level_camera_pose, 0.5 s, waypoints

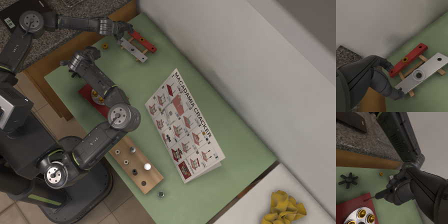R -272 1338 690, 4 100 -1, 15 0 99, 12, tips 13 24 104, 20 48 105, 6 49 105, -8 36 47, -18 35 43. L -145 1470 896, 0 100 0, -67 0 -75, 64, tips 13 -1 105, 19 -77 106, 5 -78 105, -9 -34 55, -18 -33 50. Base. Camera 1550, 4 94 33, 100 -4 0
R432834423504600499515500599012t500500500i500500500m500500500r500500500l500500500 L464868474500600500433500425064t500500500i500500500m500500500r500500500l500500500 B500500500

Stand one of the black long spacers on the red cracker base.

R432852423481598502515501599000t501514496i499495498m499493497
